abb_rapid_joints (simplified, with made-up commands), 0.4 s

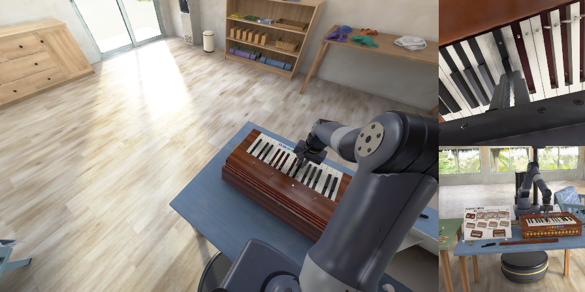R joints -17 45 79 -1 56 17, 538 143 154, 0 -1 -100, 0 100 -1, 9. Torso joints 495. Base. Camera 2 200 775, 50 38 -78, 61 -79 0
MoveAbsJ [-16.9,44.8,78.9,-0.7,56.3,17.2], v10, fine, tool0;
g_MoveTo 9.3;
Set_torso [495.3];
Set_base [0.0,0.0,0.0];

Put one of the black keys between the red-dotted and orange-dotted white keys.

MoveAbsJ [-16.9,45.7,79.2,-0.7,55.1,17.3], v30, fine, tool0;
g_MoveTo 0.0;
